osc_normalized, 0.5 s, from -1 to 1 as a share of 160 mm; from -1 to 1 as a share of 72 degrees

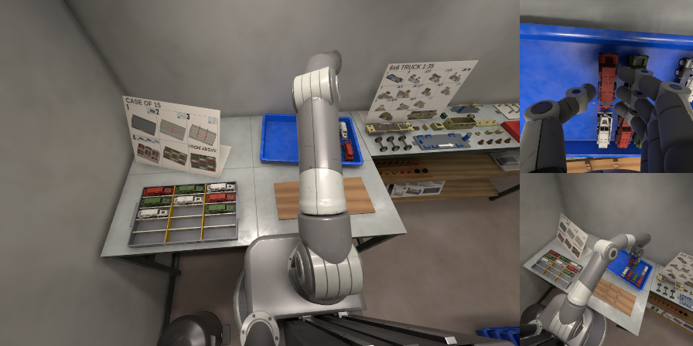R 746 -184 82, -1 -3 -100, -13 -99 3, 29, tips 0 -28 175, 30 25 178, 0 25 178, -30 25 178. Base. Head -5 57. Camera 9 151 770, 54 -4 -84, -8 -100 0

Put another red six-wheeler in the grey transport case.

[-0.002, 0.004, -0.157, 0.000, 0.000, 0.000, 0.61, 0.000, 0.000, 0.000, 0.000, 0.000, 0.000, 0.000, 0.000, 0.000, 0.000, 0.000, 0.000, 0.000, 0.000, 0.000, 0.000, 0.000]
